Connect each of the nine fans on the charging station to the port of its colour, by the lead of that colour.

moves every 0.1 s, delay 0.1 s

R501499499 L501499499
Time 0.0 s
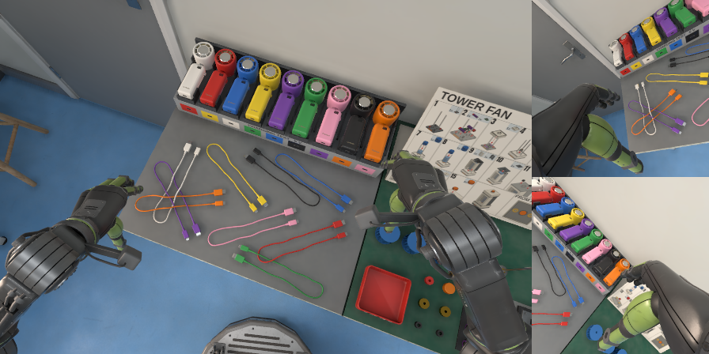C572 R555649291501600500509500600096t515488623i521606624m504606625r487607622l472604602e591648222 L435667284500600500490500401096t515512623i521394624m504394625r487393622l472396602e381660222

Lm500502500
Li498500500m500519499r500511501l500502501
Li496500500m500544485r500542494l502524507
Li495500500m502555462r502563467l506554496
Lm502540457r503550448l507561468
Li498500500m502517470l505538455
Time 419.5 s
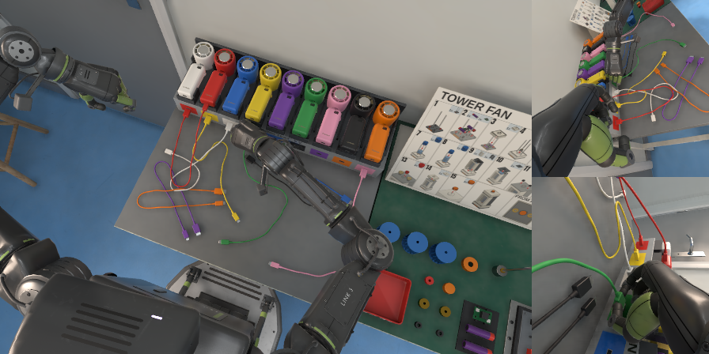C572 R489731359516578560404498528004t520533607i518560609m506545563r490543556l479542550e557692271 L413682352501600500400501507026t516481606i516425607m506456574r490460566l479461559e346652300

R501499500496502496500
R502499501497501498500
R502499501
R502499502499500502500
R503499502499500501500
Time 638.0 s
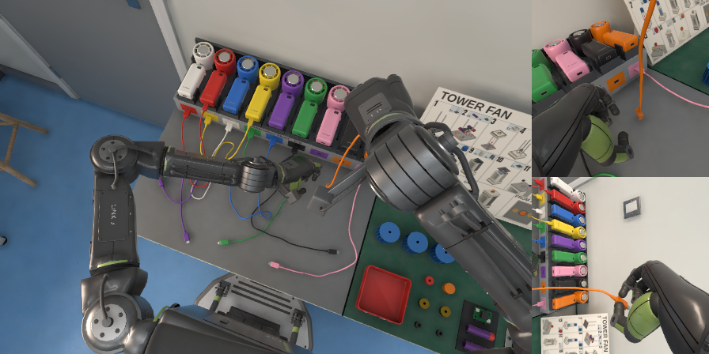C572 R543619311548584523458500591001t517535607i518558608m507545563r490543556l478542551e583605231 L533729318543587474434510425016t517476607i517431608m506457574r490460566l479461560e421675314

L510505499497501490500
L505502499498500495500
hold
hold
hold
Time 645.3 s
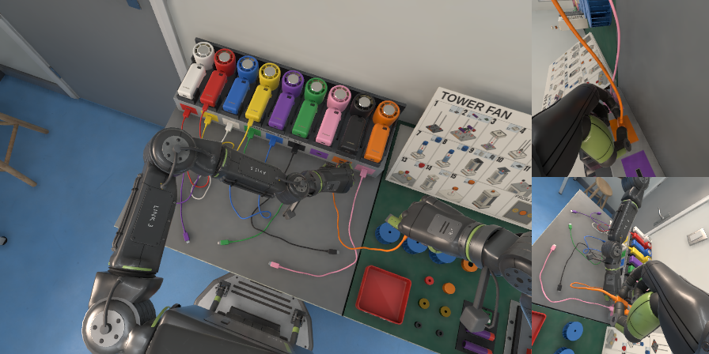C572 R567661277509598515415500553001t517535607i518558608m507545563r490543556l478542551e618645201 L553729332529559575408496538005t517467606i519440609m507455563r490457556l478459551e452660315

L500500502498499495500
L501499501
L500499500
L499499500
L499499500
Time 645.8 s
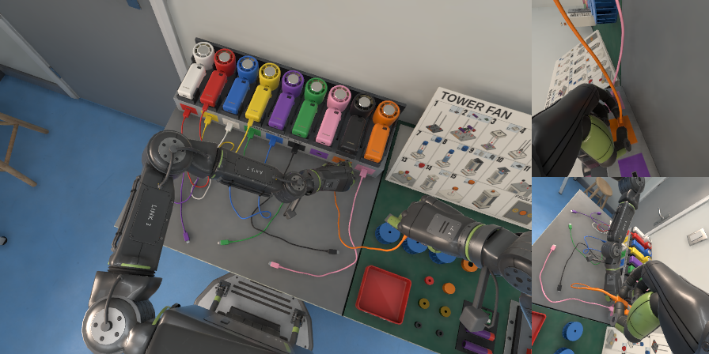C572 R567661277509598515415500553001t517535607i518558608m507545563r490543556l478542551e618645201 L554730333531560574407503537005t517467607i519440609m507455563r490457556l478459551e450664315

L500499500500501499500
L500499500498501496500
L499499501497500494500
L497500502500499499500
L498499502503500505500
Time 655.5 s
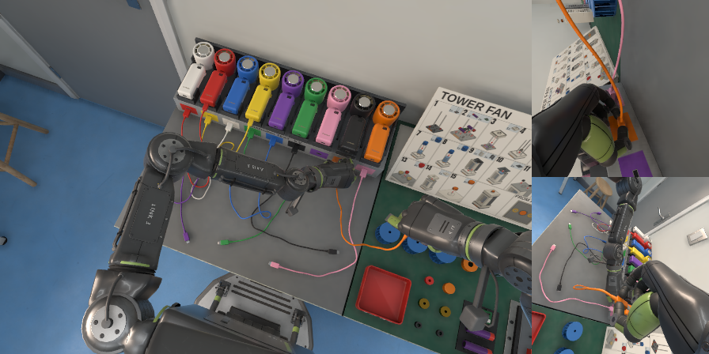C572 R567661277509598515415500553001t518535607i518558608m507545563r490543556l478542551e618645201 L555730335529560574407501536004t519467607i518440609m507455562r490457556l478459551e449667315

hold
hold
hold
L500498500
L500498504
L500498506
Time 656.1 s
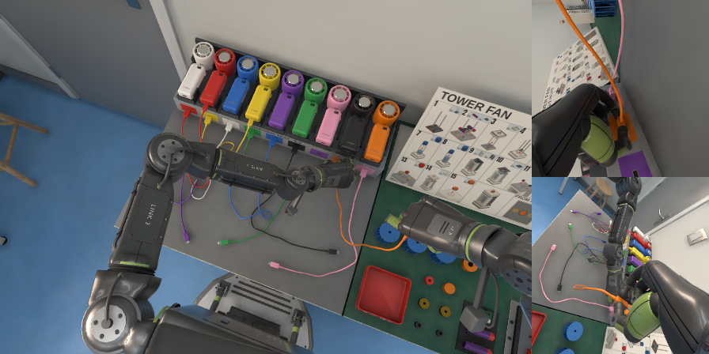C572 R566661277509598515415500553001t518535607i518558608m507545563r490543556l478542551e618645201 L555730335531560574407502537004t519467607i518440609m507455562r490457556l478459551e449668315

Lt502478485i505523484
L500498502t500492496i501509496
L499498499t500501500i500499500
L499498499t500503500i500497500
L499498499t500505500i500494500
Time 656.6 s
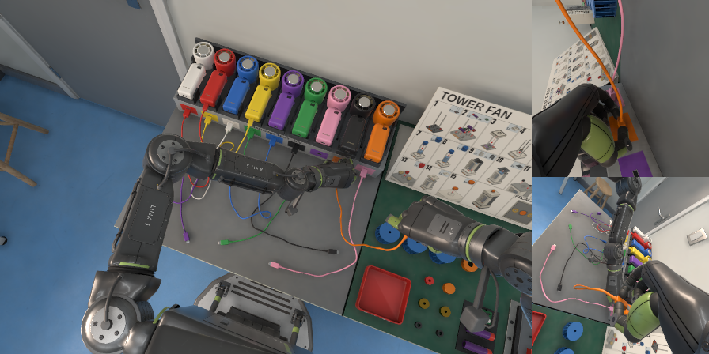C572 R567661277509598515415500553001t518535607i518558608m507545563r490543556l478542551e618645201 L555730335530560574407502537007t519469607i518439609m507455562r490457556l478459551e449668315

Lt499509500i499491499m500501505r500502503l500500503
R497500498 L498498497t498505500i499494499m500502507r500501503l500501503
R491508499 L495492491t498502499m500501508r500502506l500502506
R483518500 L492486483t499499499m500500506r500500504e497487501
R476525500499499500500 L488481478499500500500i500501500m500500505r500500504l500500503
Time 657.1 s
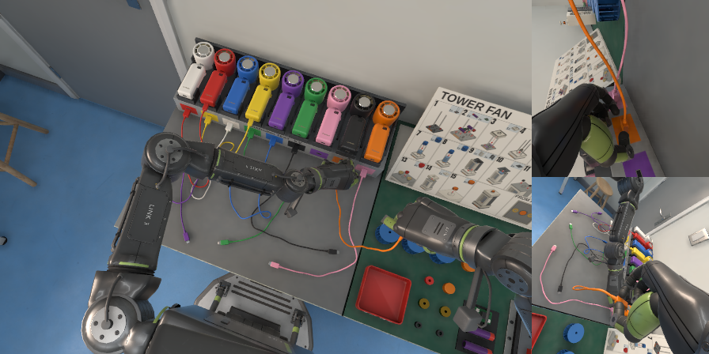C572 R563666277509599515415500553001t518535607i518558608m507545563r490543556l478542551e618645201 L553727332531560574407502537016t517475607i517431608m507457571r490459562l478461557e448665315

R472529499 L482479476498500501500t500499500r500500502l501500502
R470532499499499501500 L471479476495499503500r500500502
R470533499 L459479478492499504500
R471533500500499501500 L452482483490500505500r500501501l500500501
R472533501499499501500 L448485488489500506500r500501501e458464492
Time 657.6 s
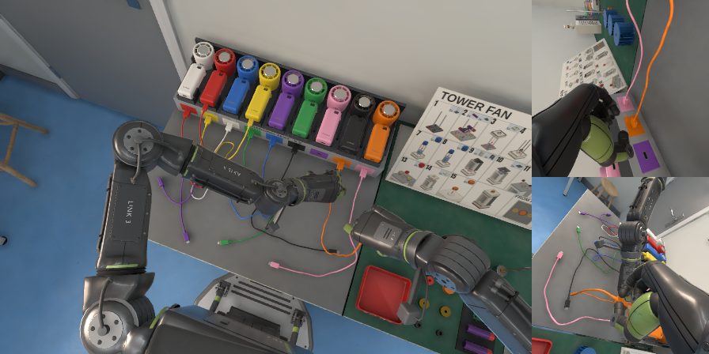C572 R548684277508599513414500552001t518535607i518558608m507545563r490543556l478542551e618648207 L536716320527569567407501536015t517474607i517432608m507457574r490459565l479461559e433651315

R478535504499498501500e498504518 L445488494488499506500e457462486
R485538507499497500500 L445490499487499506500r500500501
R493539510499497500500 L447492503487500505500
R500540513499497501500 L450495505487500505500e468462475
R505539515499497501500 L461496505490500504500e482465478
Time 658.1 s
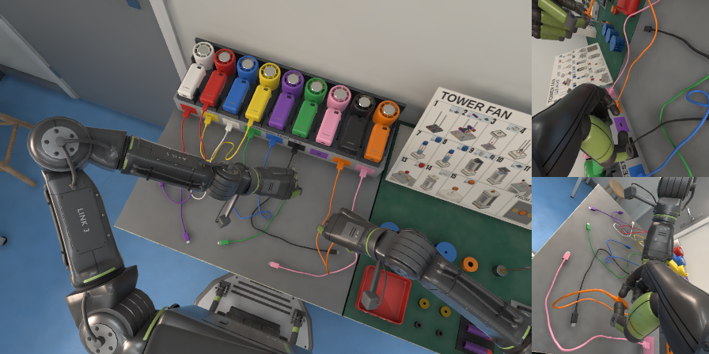C572 R541705282506599510412501547001t518535607i518558608m507545563r490543556l478542551e617653217 L506713318518585549406500535015t517474607i517432608m507457574r490460566l479461560e410632305

R508536515500496501500 L474495504493500502500e496468482
R508531513500497501500 L487497503e503479489
R506523509500498500500
R502511505
R500502501 L499499499
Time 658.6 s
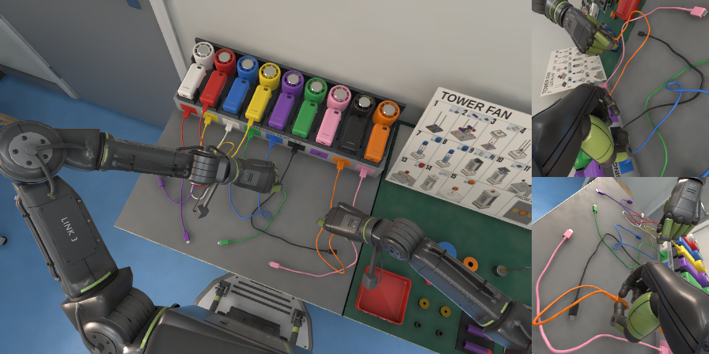C572 R544720288505599510410500543001t518535607i518558608m507545563r490543556l478542551e616660221 L499712320517588544406500535015t517474607i517432608m507457574r490460566l479461560e409623300

R500498499500500500500
L499499499
hold
hold
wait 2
R500499499 L500500499
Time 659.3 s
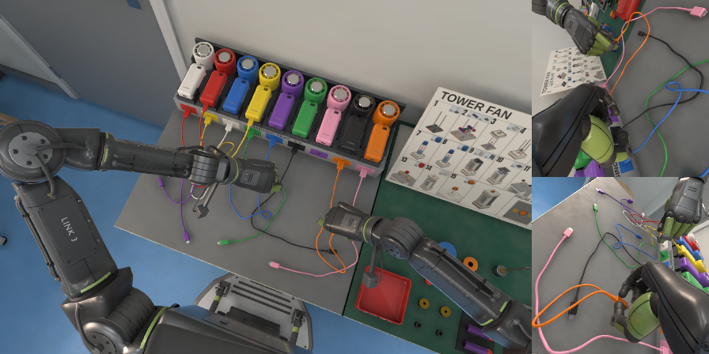C572 R545720288505599510410500543001t518535607i518558608m507545563r490543556l478542551e616660221 L499712320517588544406500535015t517474607i517432608m507457574r490460566l479461560e409623300

hold
hold
hold
R503507504502498506500
R508515508504496513500
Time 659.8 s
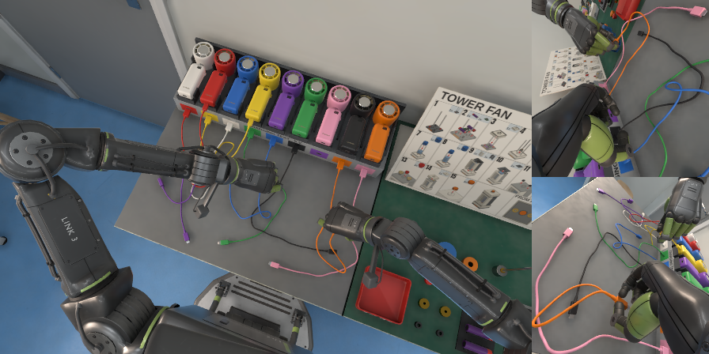C572 R545721289501599511409496541001t518535607i518558608m507545563r490543556l478542551e617661220 L499712320517588544406500535015t517474607i517432608m507457574r490460566l479461560e409623300

R512522511506496518500
R514526513508496519500
R512525511507497515500
R507522507505497510500
R502517503503498505500
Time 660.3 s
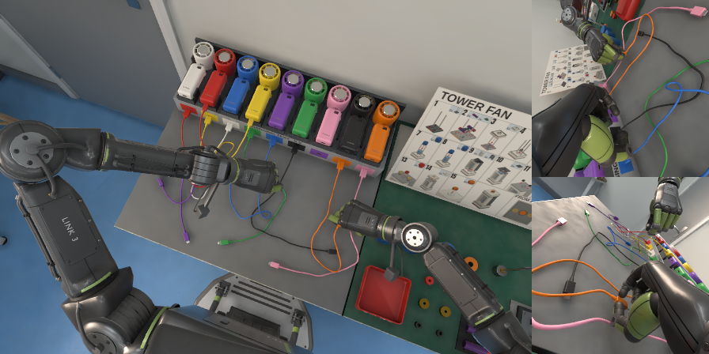C572 R550734295471594520412466534001t518535607i518558608m507545563r490543556l478542551e617677215 L500712320517588544406500535015t517474607i517432608m507457574r490460566l479461560e409623300

R499513501t501512493i502489494
R499507500t501509495i502493496m500499503r500499502l500500501
R499505499t500501498i500500498m500499506r500499504l501498505
Rt500495501i500504499m500498508r500498508
Rt500493502i499505499m500499508l501498506
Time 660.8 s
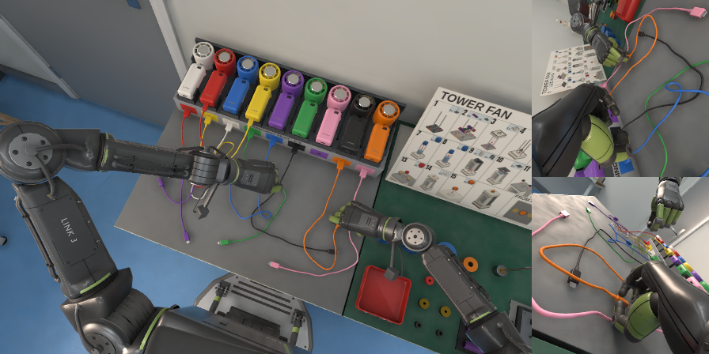C572 R550737295470593521412465533000t518536605i518560608m507543568r490541561l479540555e616679215 L499712319517588544406500535015t517474607i517432608m507457574r490460566l479461560e409623300

Rt499492503m500500506r500499505l500499504
Rt499492502l500500502
Rt499492502r500500502l500500501
Rt499491502i500499500
hold
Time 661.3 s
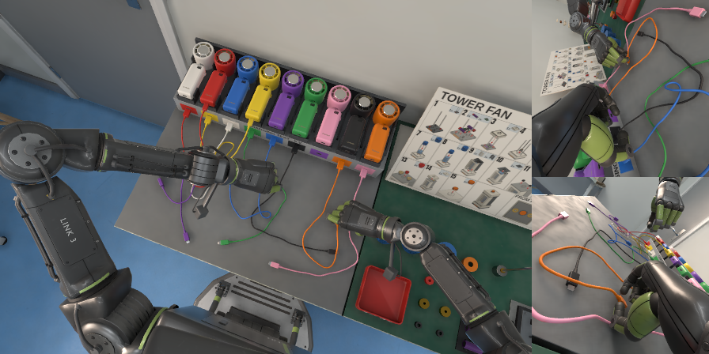C572 R549736296471593521412465533005t518534605i518564608m507543574r490540566l479539559e616679215 L499712319517588544406500535015t517474607i517432608m507457574r490460566l479461560e409623300

Rt499491503
Rt499490503
Rt499490503
Rt499489503
R502506499t499486503i499503500
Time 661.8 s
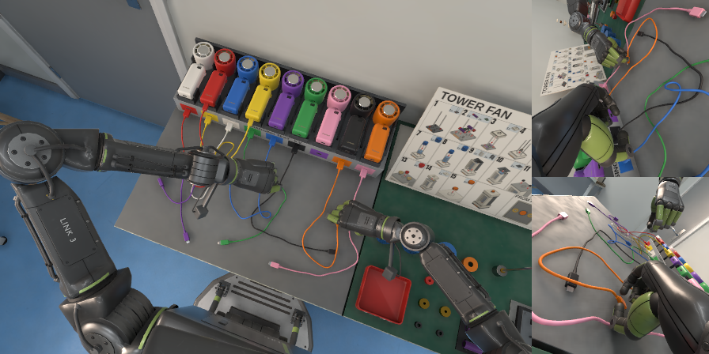C572 R549736296471593521412465533006t518532605i518563608m507543574r490540566l479539559e616679215 L499712319517588544406500535015t517474607i517432608m507457574r490460566l479461560e409623300

R501502499t499485503e500499501
R501499499t499486502
R502498499t499487502
R501497497500500499500
R500496495500501493500t499493501
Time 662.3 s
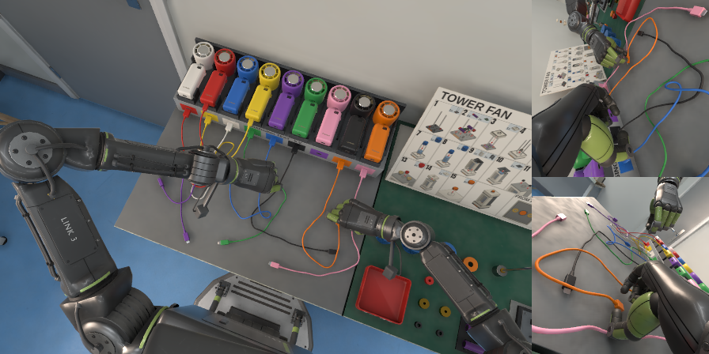C572 R549735296471593520412465533017t517522607i517566608m507543574r490540566l479539559e616678216 L499712320517588544406500535015t517474607i517432608m507457574r490460566l479461560e409623300

R498494493500502486500t500497500
R495491492501504480500t500503499
R495490493501504479500t501509498
R496491495501504483500t501509499e499475511
R498494496500503488500
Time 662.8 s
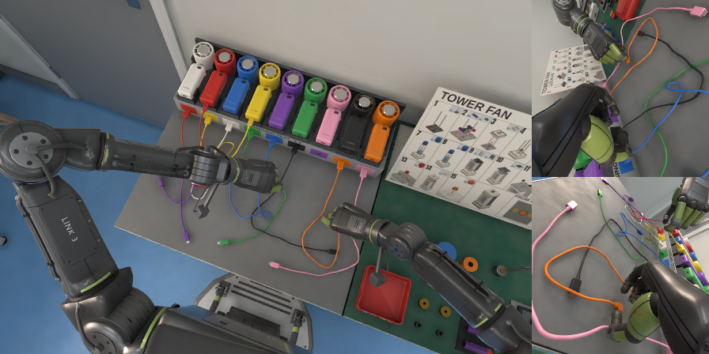C572 R549732292504597522408495539015t517525606i517566608m507543574r490540566l479539559e617664219 L499712319517588544406500535015t517474607i517432608m507457574r490460566l479461560e409623300

R499497498500501494500
hold
hold
R500501499501494499500t500501500i500499500
R500503500501488497500t499499499i500498499r500500499
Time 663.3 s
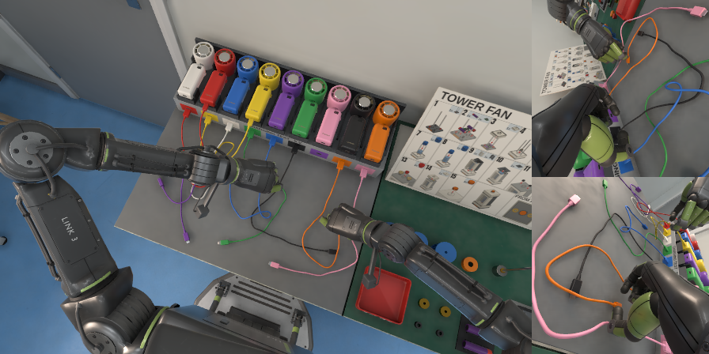C572 R549731292509597523408500538012t518528606i517566608m507543574r490540566l479539559e617662221 L499712320517588544406500535015t517474607i517432608m507457574r490460566l479461560e409623300

R499504500501483496500t500501500i500498500r499500500
R500505500501480496500t500501499i500497499m500500499r500500499
R500506500501481497500t500502500i500499500m499500500r500500501
R500506501501486498500t500502499i500497499m500500499r500500499
R500506502501493498500t500500501i500500501m500500501r500500501
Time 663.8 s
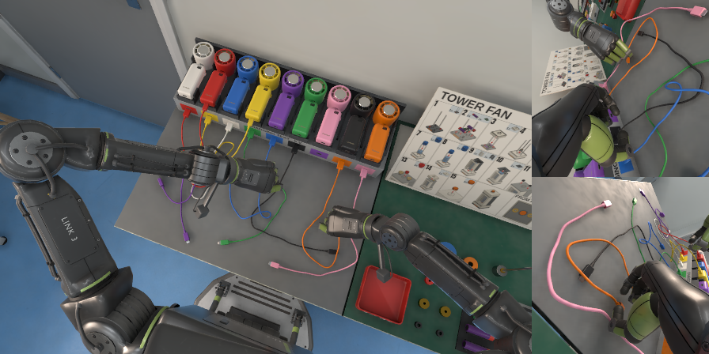C572 R550735293507596528400506505009t517530606i518563607m506543574r490540566l479539559e615665225 L499712320517588544406500535015t517474607i517432608m507457574r490460566l479461560e409623300

R500506503t500502499i500497499m500500499r500500499
R500504501t500503501i500496501m500500501r500500501
R500501500500500500500t500504500i500495500
Rt500504501i500496501
Ri501495500
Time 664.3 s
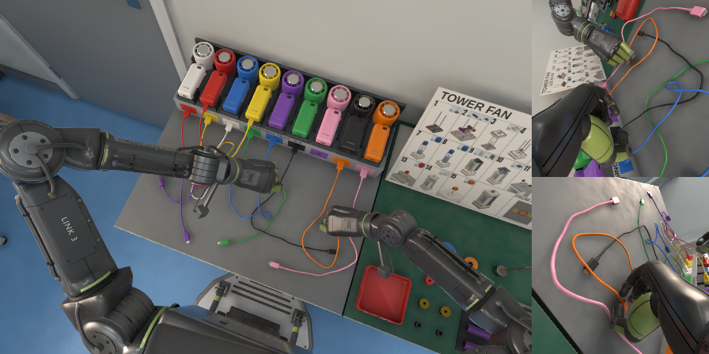C572 R550737294507596528400507503002t517534606i518559608m506543574r490540566l479539559e615666226 L499712320517588544406500535015t517474607i517432608m507457574r490460566l479461560e409623300

Rt500502500i501495500
Rt501501499i501497498r500500499
Rt501506496i501493495m500500497r500500497l500501498
Rt501510494i501490494l501500497
Rt501511494m500500497r500500497l501501497
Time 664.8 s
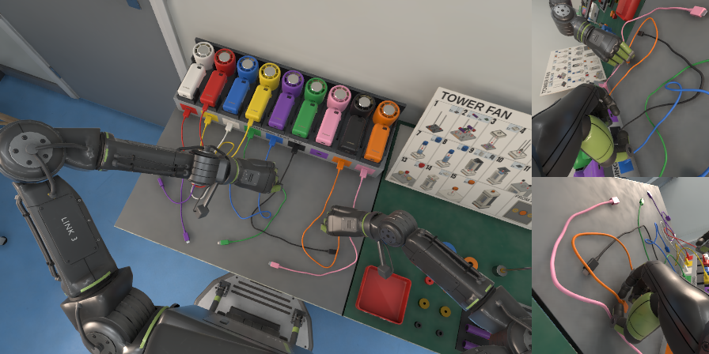C572 R550737294507596528400507503002t518533607i518556608m506543572r490540564l479539557e615666226 L499712320517588544406500535015t517474607i517432608m507457574r490460566l479461560e409623300

R500498499m500500497r500500497l501501498
R500491499i502490494m500500497r500500497l501500498
R499484499m500500497r500500497l500500498e501491499
R499482499m500500497r500500497l500500498e501490499
R499484499e501493499
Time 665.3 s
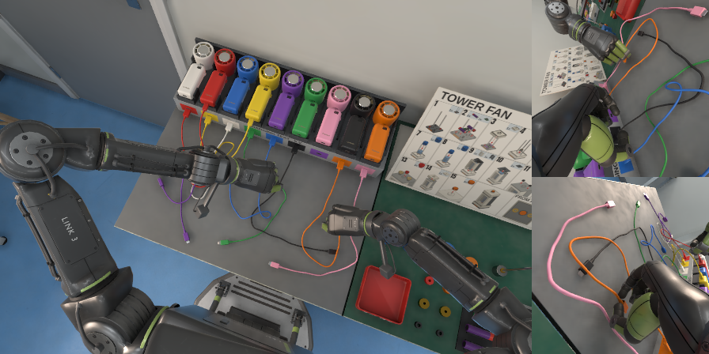C572 R550732294507596528400507503002t518533607i518557608m507543568r490540560l479540554e615663226 L499712320517588544406500535015t517474607i517432608m507457574r490460566l479461560e409623300

R499490499m500500497r500501497l500501498
hold
hold
R500499500m500501498r500501499l500501499
R500498501
R503492505503503501500
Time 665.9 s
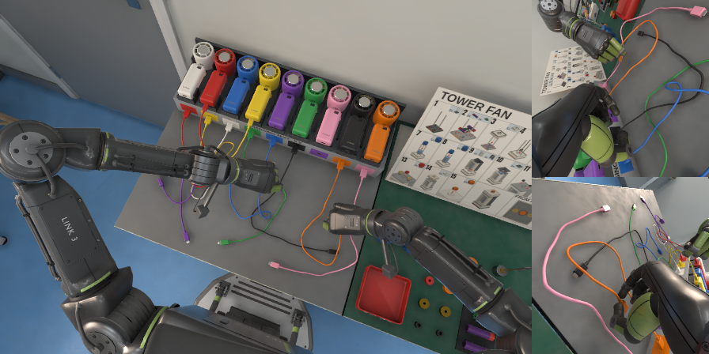C572 R550729294507596528400507503002t518533607i518557608m507544564r490541557l478542552e615662226 L499712320517588544406500535015t517474607i517432608m507457574r490460566l479461560e409623300

R507484510506506502500m500501499r499501499
R511478515508509502500
R513475520510511501500
R514477524511511499500
R516483527511511497500e500491500
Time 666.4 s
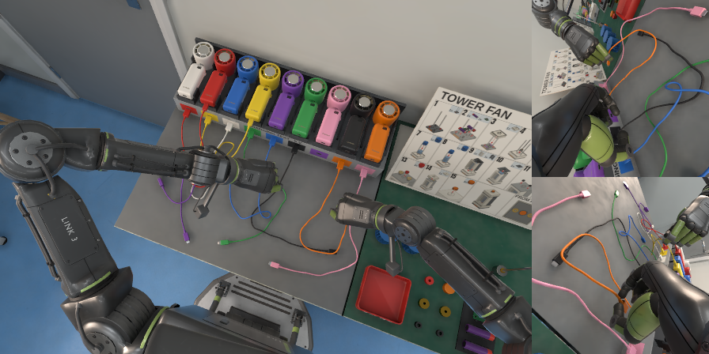C572 R555719303510591540402503519003t518533607i518557608m507545563r490542556l478542551e616660221 L499712319517588544406500535015t517474607i517432608m507457574r490460566l479461560e409623300

R516489530511510495500
R515493529510509494500
R513495524508507494500
R509496517506505495500
R505497508
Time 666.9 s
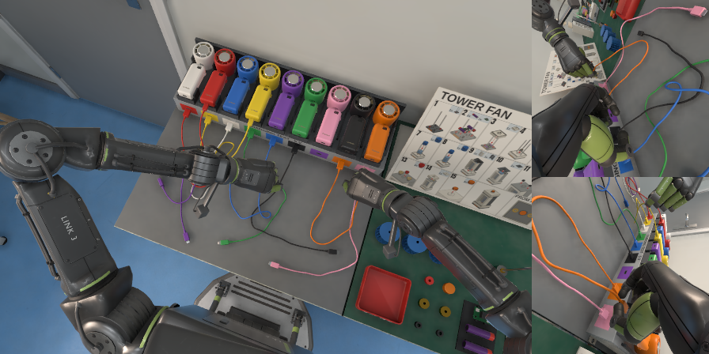C572 R564715318526582552407507535003t518533607i518557608m507545563r490542556l478542551e615657225 L499712320517588544406500535015t517474607i517432608m507457574r490460566l479461560e409624300

R501498502501501499500
hold
hold
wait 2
R499500498
hold
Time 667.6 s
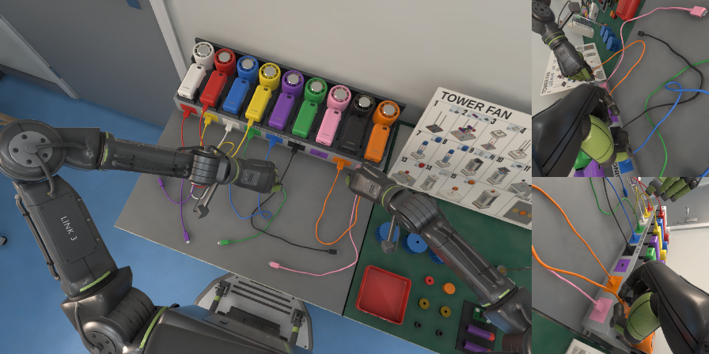C572 R565714320528580553407508537003t518533607i518557608m507545563r490542556l478542551e615657226 L499712320517588544406500535015t517474607i517432608m507457574r490460566l479461560e409624300

hold
hold
R502499506
R505500512500499500500
R505500513
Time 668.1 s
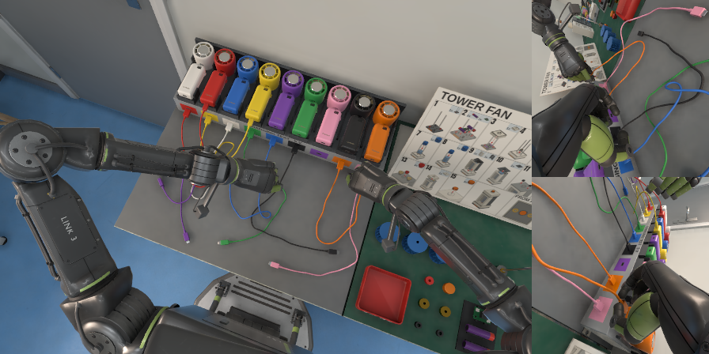C572 R566715323527580553407508536003t518533607i518557608m507545563r490542556l478542551e614658227 L499712319517588544406500535015t517474607i517432608m507457574r490460566l479461560e409624300

R504499511
R502499506
R500499501
R499498499500500500500
R499498499
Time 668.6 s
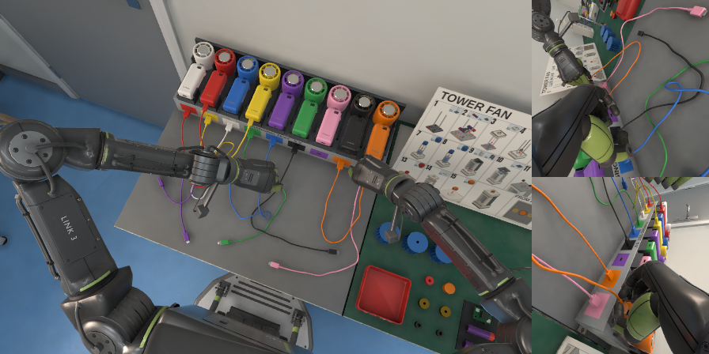C572 R567715326527581553407508536003t518533607i518557608m507545563r490542556l478542551e614658229 L499712320517588544406500535015t517474607i517432608m507457574r490460566l479461560e409624300

hold
R500499500
R501499501499500498500e498495504
R501499503498500496500
R500499503
hold
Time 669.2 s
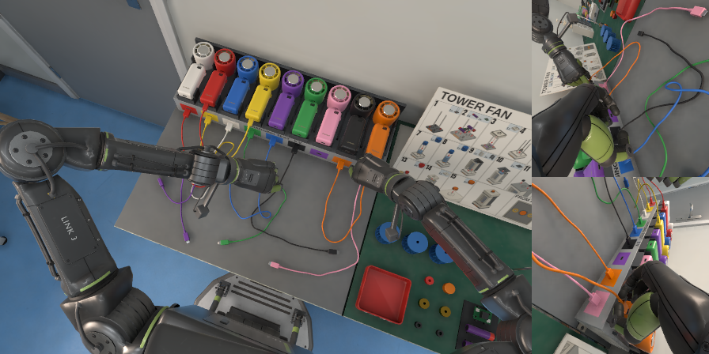C572 R568715327530581551407511536003t518533607i518557608m507545563r490542556l478542551e613656232 L499712320517588544406500535015t517474607i517432608m507457574r490460566l479461560e409624300

R500499500
R500499501500500499500
R500499501499500498500
R501499501499500497500
R501499501501500501500
